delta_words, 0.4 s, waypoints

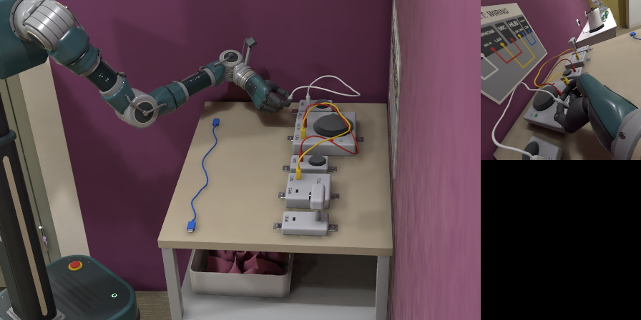R 80 1092 1996, 90 42 -10, -10 -3 -99, 0, tips 18 36 105, 19 56 108, 7 45 63, -10 43 56, -22 42 51. Base. Camera 1981, -3 54 84, 100 6 0

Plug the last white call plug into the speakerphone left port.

R right 9 down 9 away 8 tipaway 1 cw 2 tipright 3t503519488i505480486m500500501r500500500l500500500
